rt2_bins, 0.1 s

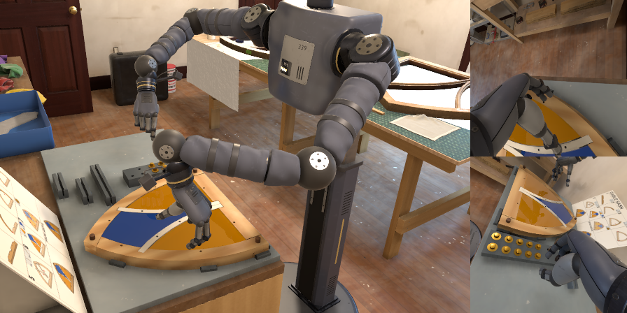R 424 -308 140, 2 3 -100, 45 89 3, 12, tips 15 27 124, 15 65 125, 6 44 74, -10 40 66, -22 39 60. L 580 175 115, 18 -29 -94, 49 -80 34, 82, tips 4 24 117, 21 -73 126, 2 -74 126, -10 -40 67, -22 -39 60. Base. Camera 950 895 761, -51 -72 -47, -82 56 3

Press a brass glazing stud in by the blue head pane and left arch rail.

0 129 128 127 128 128 130 223 128 128 128 128 128 128 128 128 128 128 128 128 128 128 128 128 128 128 128 128 128 37 128 128 128 128 128 128 128 128 128 128 128 128 128 128 128 128 128 135
